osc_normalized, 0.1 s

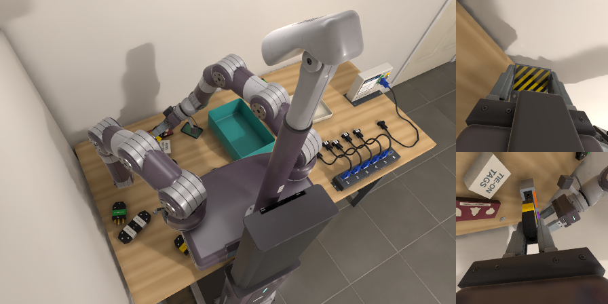R 498 133 944, 12 77 -63, -72 50 48, 23. L 557 287 905, 97 -14 -20, 7 -64 76, 64. Base. Camera -315 307 2044, 46 -30 -84, -45 -89 7

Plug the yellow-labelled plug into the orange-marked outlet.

[0.002, 0.023, -0.023, 0.009, -0.001, 0.008, 1.00, 0.000, 0.000, 0.000, 0.000, 0.000, 0.000, -0.14, 0.000, 0.000, 0.000]
